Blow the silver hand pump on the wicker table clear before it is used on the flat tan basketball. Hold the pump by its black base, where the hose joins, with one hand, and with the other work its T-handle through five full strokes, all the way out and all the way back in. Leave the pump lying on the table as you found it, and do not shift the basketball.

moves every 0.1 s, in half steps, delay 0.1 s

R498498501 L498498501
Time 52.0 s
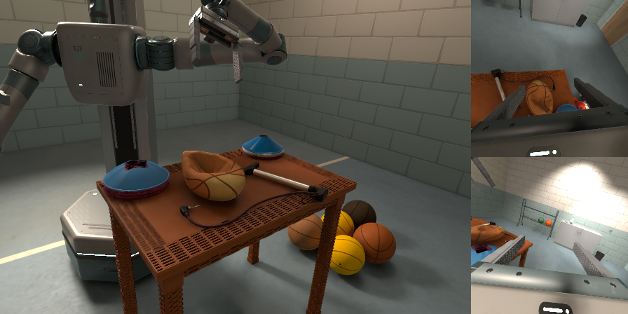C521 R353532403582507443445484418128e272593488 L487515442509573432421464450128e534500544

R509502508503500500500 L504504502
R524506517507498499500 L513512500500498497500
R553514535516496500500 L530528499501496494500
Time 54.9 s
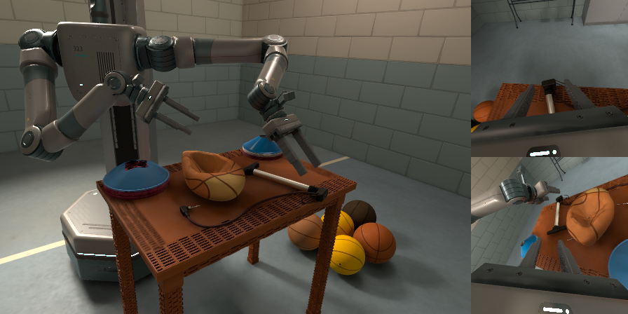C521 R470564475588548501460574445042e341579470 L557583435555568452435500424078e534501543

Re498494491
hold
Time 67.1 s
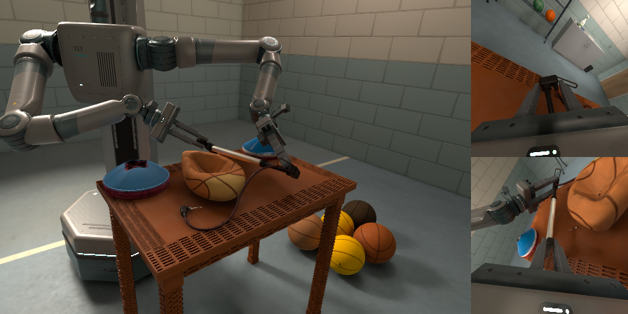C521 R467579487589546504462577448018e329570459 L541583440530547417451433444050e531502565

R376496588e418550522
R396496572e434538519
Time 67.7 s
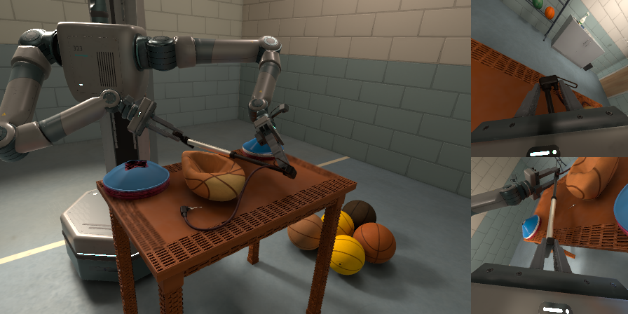C521 R451579498589546503463577448018e319577462 L539583441529548417450433445050e531502566

R585498443e556456474
R613498420e576442470
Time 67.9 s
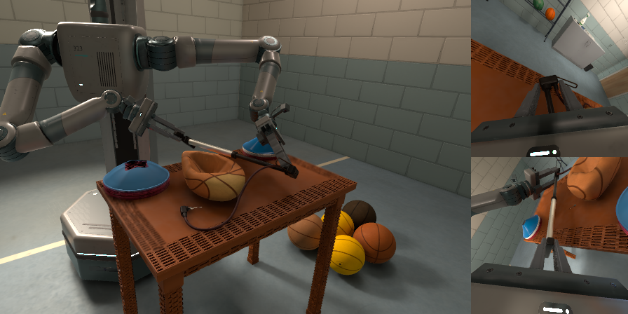C521 R454579496589545504463577448018e322575461 L542583441531547417451433444050e531502565

R627498412e587438474
R631498411e595434478
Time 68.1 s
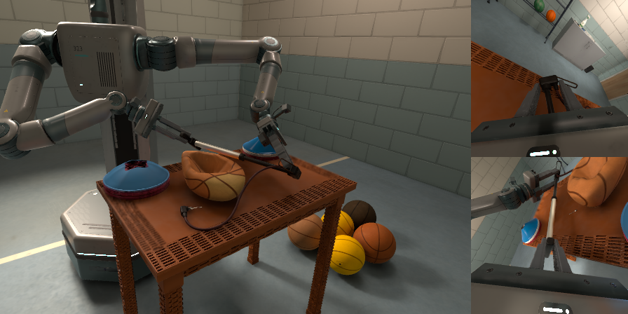C521 R465579488589546505463577448018e328570458 L542583440531547417451433444050e531502565

R632498408e598432486
R628498411e601432492
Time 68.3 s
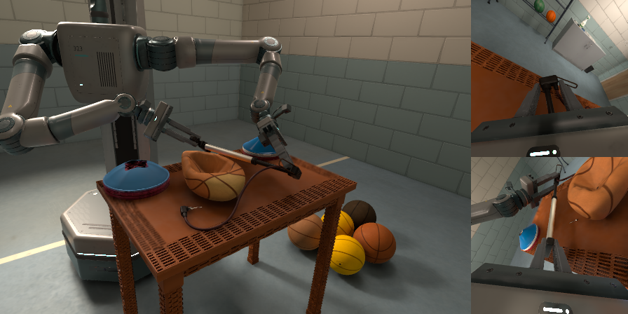C521 R475579481589546505463577448018e335565456 L542583440531546417451433444050e531502565

R622498416e598432498
R601498430
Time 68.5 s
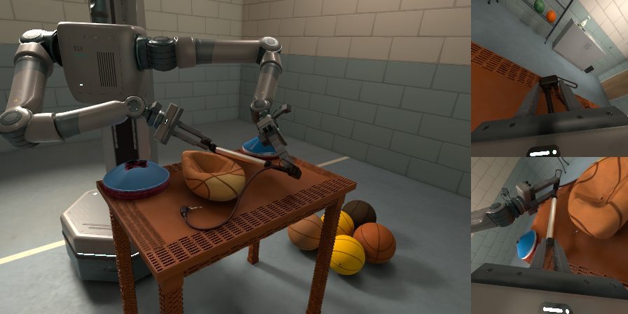C521 R483579476589546506464577448018e342559456 L542583440531546417451433444050e531502565

R573496450
R526496482
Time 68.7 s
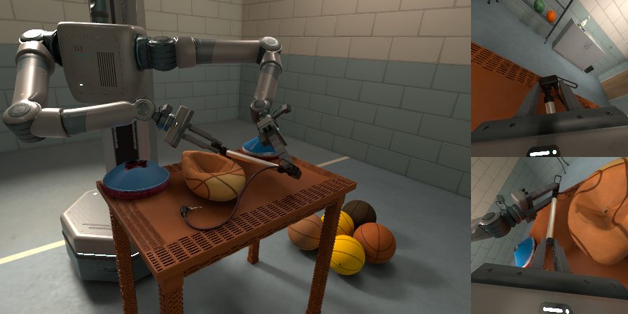C521 R491579471589546506463577448018e348555456 L542583440531546417451433444050e531502565

R484496505
R445496536
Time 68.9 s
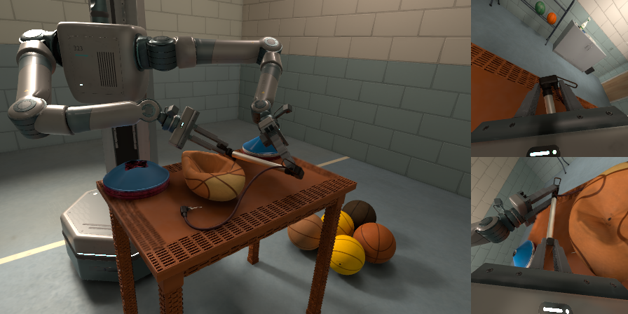C521 R492579470588546506463577448018e348555456 L543583439532546417451433444050e531503564

R409496562e430562505
R382496583e411568507
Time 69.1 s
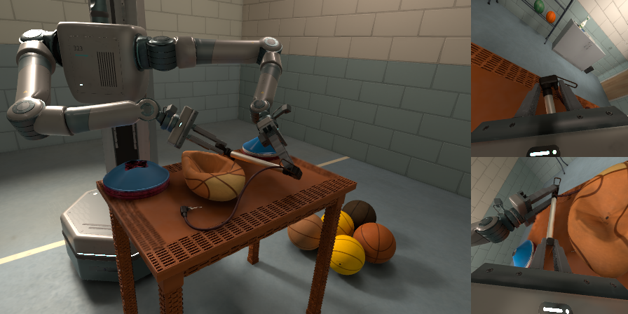C521 R489579472588547504462577449018e344560456 L541583440531546417450433445050e531502565

R367496590e401566507
R364494593e403564513
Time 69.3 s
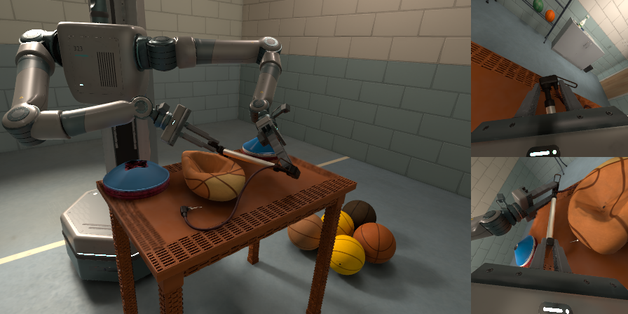C521 R480579478589546504462577448018e337565457 L541583440530546417450433445050e531502565

R365494594e407562518
R368494592e414556520
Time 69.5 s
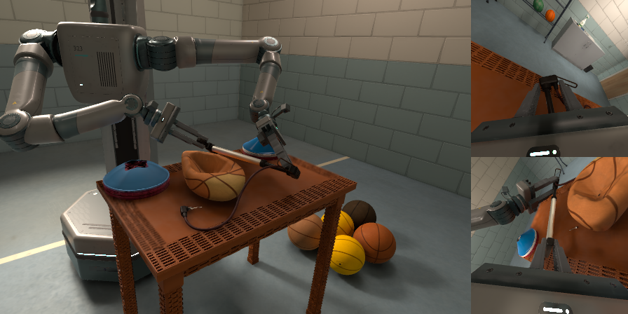C521 R469579485589546504462577448018e329570458 L541583440530547417450433444050e531502565

R378496587e419550521
R398496571
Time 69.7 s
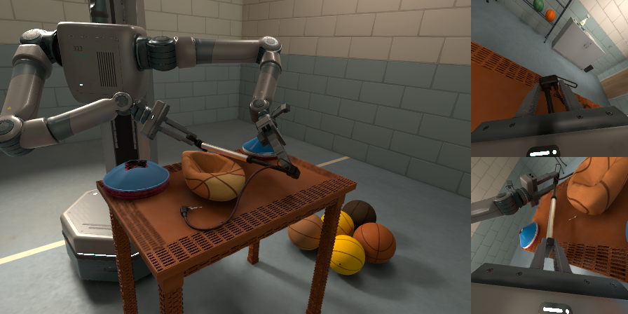C521 R460579492589546503462577448018e323574460 L541583440530547417451433444050e531502565

R425496554
R469496522
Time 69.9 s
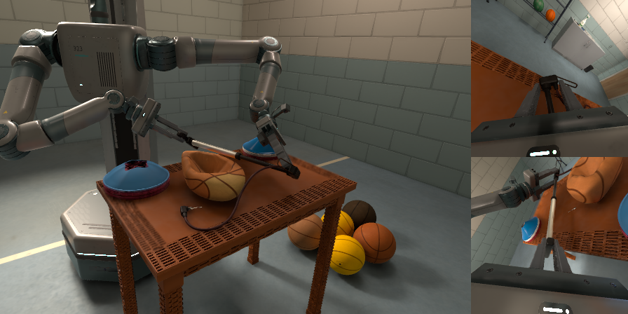C521 R452579497589546503462577448018e319577462 L540583440529547417450433444050e531502566

R504496502
R546496474e529472482
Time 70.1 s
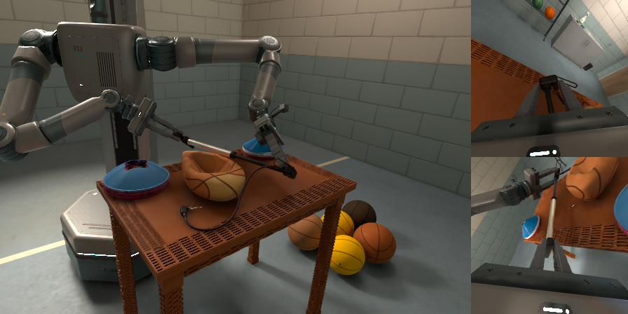C521 R451579498589546503462577448018e319578462 L539583441529548417450433445050e530502566

R580496447e553456473
R611498425e573442470
